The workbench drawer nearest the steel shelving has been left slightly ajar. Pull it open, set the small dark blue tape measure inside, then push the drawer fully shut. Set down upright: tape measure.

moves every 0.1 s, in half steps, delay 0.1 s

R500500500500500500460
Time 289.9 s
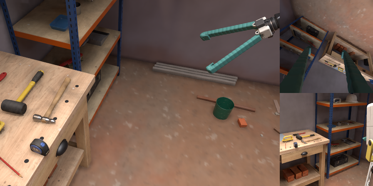C544 R603698532425565513503523403190e686598393

R489506492502496498460
R471514481507490493460
R448524464512482488500
R429532453517476485460
R420538447519472483460
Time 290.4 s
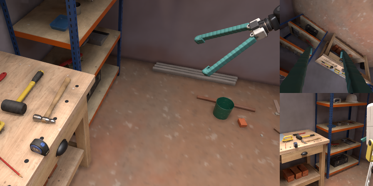C544 R595702527428568511513529405172e684598392

R415540442521470486460
R413542440521468486467
R413542440521466486500
R415542442523466486500
R415542442523464488500
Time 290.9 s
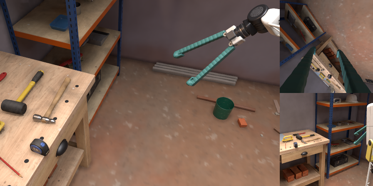C544 R570714510437578505547543423126e677597387

R415540442522464490500
R415542444520464489500
R413542442522464490500
R413542442522462490500
R413540440522462492500
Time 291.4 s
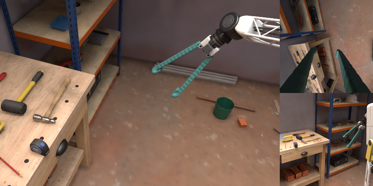C544 R548725495446584503573549453126e669598387

R415540442521462494500
R415542442521462494500
R415542444521460494500
R413542443521460494500
R413540442521462496500
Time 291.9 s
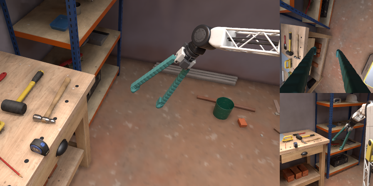C544 R528735482452588503587548487126e661599388

R413540442521462496500
R413540442523462498500
R413540442523460498500
R415542442521460498500
R415544444521462498500
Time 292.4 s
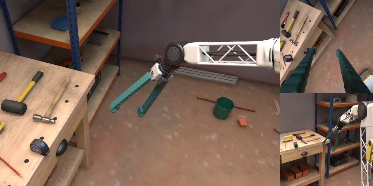C544 R505745467456590506587541528126e648602388

R413542443520462500500
R413542443520462500500
R413540443522462500500
R412542445522462500500
R412542445522462502500
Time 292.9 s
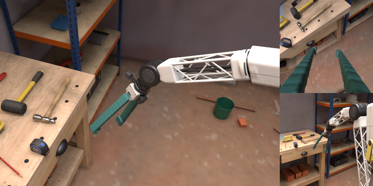C544 R482756452457590509573529562126e632606388

R410546449520462502500
R410544449520464502500
R409548453520464502500
R409546453522464504500
R411548462522466504500
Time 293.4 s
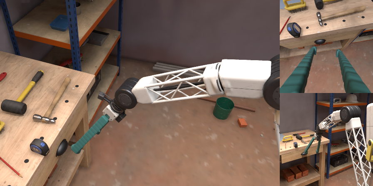C544 R456770438455588512545511589126e610614386

R412550470520468504500
R424548484516476503500
R442544498509484504500
R458534507
R468532510
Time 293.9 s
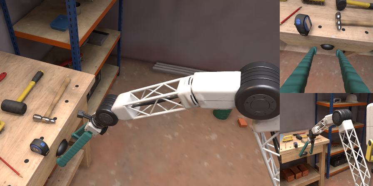C544 R439780434452587514528500596126e596622386

R479520506
R491510504
hold
hold
R500498500500500500460
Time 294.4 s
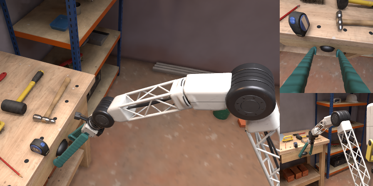C544 R436784435451586514528500596126e592625387

R500498500500500500460
R500500500500500500460
R500500500502500500460
R500500500500500500462
R500498500500500500500
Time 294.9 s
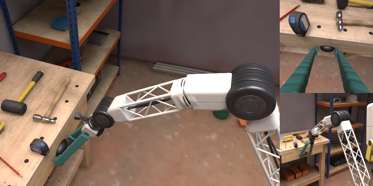C544 R436784435451586514528500596101e592625387

hold
hold
R499500496
R499500494
hold
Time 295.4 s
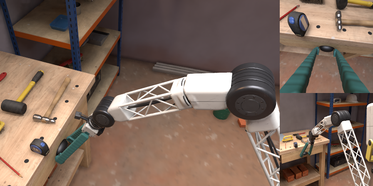C544 R436784436451586514528500596092e592625388

R510500490
R527500485
R555500477
R574500473
R589500467
R594500466
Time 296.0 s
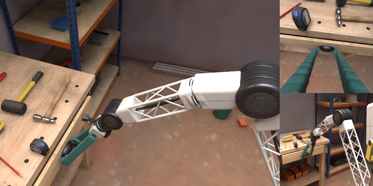C544 R445784433450585514528500596092e599621386

R597500469
R595500468
R595500468
R596500467
R591502468
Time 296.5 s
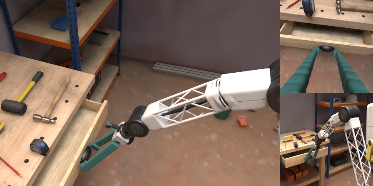C544 R471784426449585515528500596091e619610380

R587502471
R569502476
R552502481
R531502487
hold
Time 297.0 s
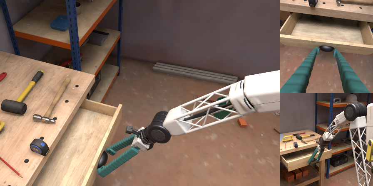C544 R487784421450585514528500596091e629605376

hold
R503502496
hold
R503502496500500500527
hold
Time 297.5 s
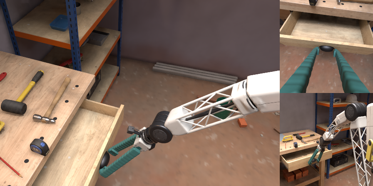C544 R489784421451586514528500596091e630605376

hold
hold
hold
hold
hold
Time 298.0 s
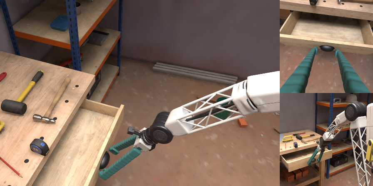C544 R489784420451586514528500596119e630605376

hold
R502494500
R506476499
R513452496
R513426494
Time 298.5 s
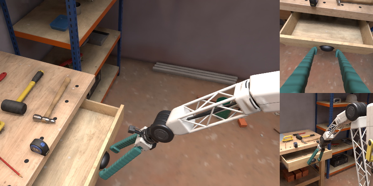C544 R490781420451586514528500596119e631604376

R509408494500502500500
R493396493
R475398491500504498500
R455404492
R439412489500504500500
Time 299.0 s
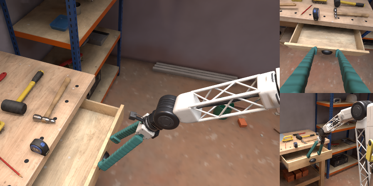C544 R488757418452586515530500595119e645600370

R423424486500504502500
R414436482500504502500
R408446483
R404452482499502504500
R401456484499504504500
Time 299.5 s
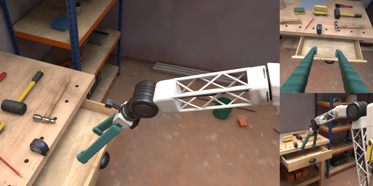C544 R467739414453587517533500594119e636602369

R400458482501504504500
R399460484
R402458482501502504500
R405460485499504504500
R413464484
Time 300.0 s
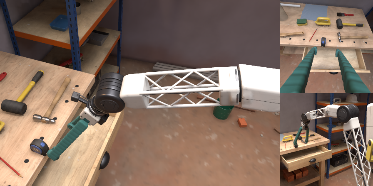C544 R442727410454587519536499593119e617609369

R433472488501502506500
R455480492
R478488498
hold
hold
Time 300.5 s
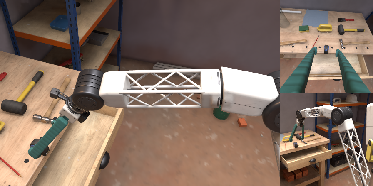C544 R429722407453586520538500593119e605615369

hold
R498504500500500500460
R489522504500498500460
R478542510500498500460
R469562517500496500500
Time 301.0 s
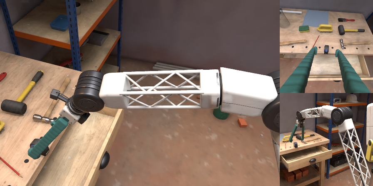C544 R427726408452586519537500593112e603616370

R462572518500496500460
R465568516500498502460
R469556513500500502464
R476540510
R481534507
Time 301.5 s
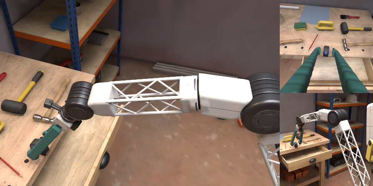C544 R419741412452586518536500593072e595621372

R489518502
hold
R500500500
hold
hold
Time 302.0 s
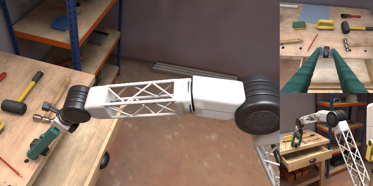C544 R417744413452586518536500593058e591623373

R500498500500500500460
R500498500500500500460
R500500500500500500460
hold
R500500500500500500462
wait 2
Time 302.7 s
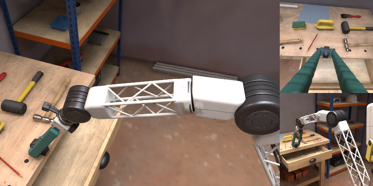C544 R417744413452586518536500593034e591623373

hold
hold
hold
R504486501
R512464502
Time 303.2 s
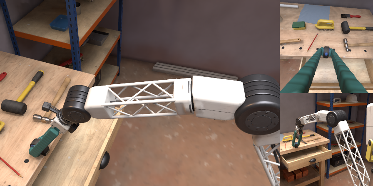C544 R417744413452586518536500593031e591623373

R537448511500498500500
R570452519500496500500
R595474527500496500500
R608502530500496498500
R595542525499496496500
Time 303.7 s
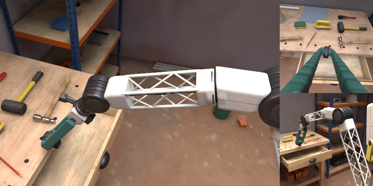C544 R435736418449585517533500594031e610613374

R570576519499496496500
R539602511499496496500
R516612503501496496500
R504614501501496496500
R502610500500496498500
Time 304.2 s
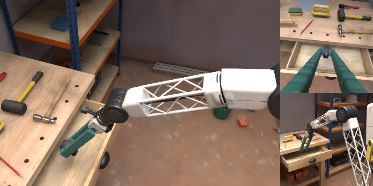C544 R445759420450585515529500596031e612612376

R502594500
R502568500
R500540498
R500516498
hold
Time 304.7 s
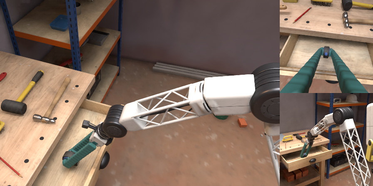C544 R445778420450585514528500596031e603617379

R502498500
hold
hold
R500506500
R500514500
R500520500
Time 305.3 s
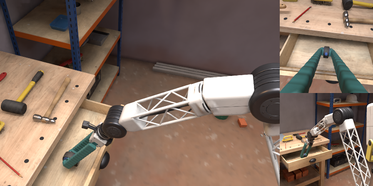C544 R445779420450586514528500596031e602617379

R502520500
R502520500
R500516500
R500508500
hold
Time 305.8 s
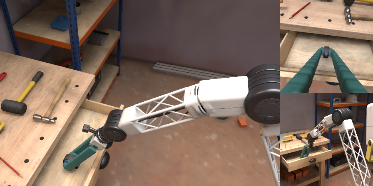C544 R445784420450585514528500596031e600619379

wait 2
R500500500500500500540
R500500500500500500540
R500500500500500500540
R500500500500500500540
R500500500500500500540
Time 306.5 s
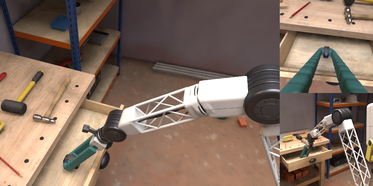C544 R445784420450585514528500596039e599619379

R500500500500500500540
R500500500500500500540
R500500500500500500540
R500500500500500500540
R500500500500500500540
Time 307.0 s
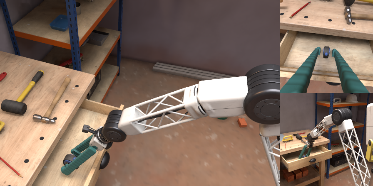C544 R445784420450585514528500596083e599619379

R500500500500500500538
hold
hold
hold
hold
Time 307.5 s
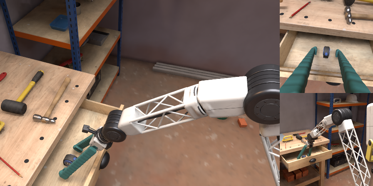C544 R445784420450586514528500596126e599619379

hold
R502496498
R511480496
R523460494
R536436490
R547422488
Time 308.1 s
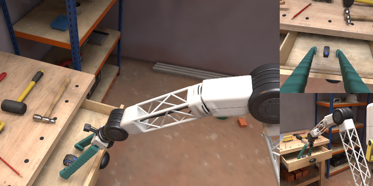C544 R447780420450585515528500596126e603617378

R553412485498500498500
R557412486499500496500
R567422488499500494500
R581434492499500494500
R593456501
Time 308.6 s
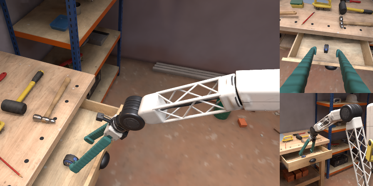C544 R464758416451586514528500596126e628605372

R603474506497500493500
R604498511
R597520514499500494500
R575552512499500494500
R549580509499500492500
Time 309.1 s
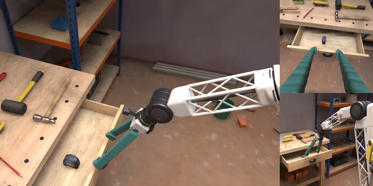C544 R487755418453587513528500596126e644600370

R519600508
R497602506499502494500
R482602507
R481592505
R485570503
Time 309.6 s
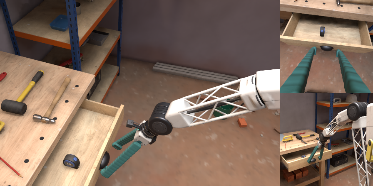C544 R491779420456589513528500596126e633604375

R489546502
R495524503
hold
hold
hold
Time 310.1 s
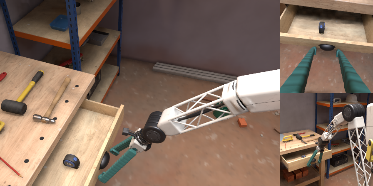C544 R489790421457589513528500596126e624607378

hold
R489498502
R479498506
R466500510500500502500
R453500514501500504500
R434500518503500507500
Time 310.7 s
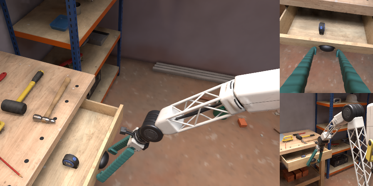C544 R484790422456589513528500596126e620609379

R420500524503500509500
R409498528502500511500
R406498528502500511500
R404498527504500511500
R401498529504500511500
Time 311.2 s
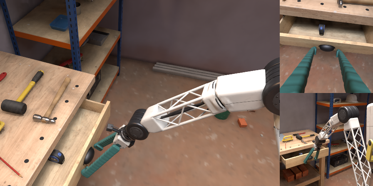C544 R466790427451586514528500596126e610614382

R404496527504500513500
R406496528504500511500
R408496528502500511500
R408498528502500511500
R418498524504500511500
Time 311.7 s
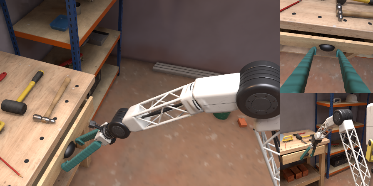C544 R442790434444581516528500596126e596622387

R432498518503500509500
R451498513501500506500
R463498512501500504500
R472498509
R477500506
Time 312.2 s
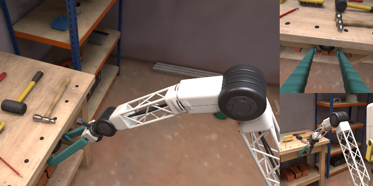C544 R426790439440578517528500596126e587629389

R487500504
hold
hold
R523494494500500498500
R550486485499500496500
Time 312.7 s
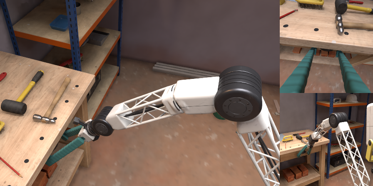C544 R423789440439577518528500596126e585630390

R577472477497500493500
R594470472497500491500
R603468470496500489500
R599470471496500487500
R579476480496500487500
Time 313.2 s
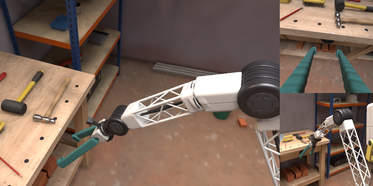C544 R443783434442580517528500596126e600620385

R554482483
R528494491
R509498497
hold
hold
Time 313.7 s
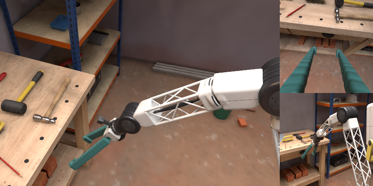C544 R455780431447583516528500596126e609614383

hold
hold
hold
hold
hold
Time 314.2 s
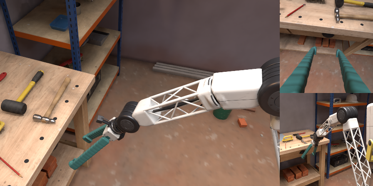C544 R455780431447583515528500596126e609615383

hold
hold
hold
hold
hold
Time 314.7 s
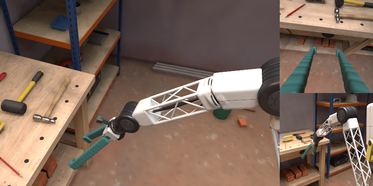C544 R455780431447583515528500596126e609615383

done
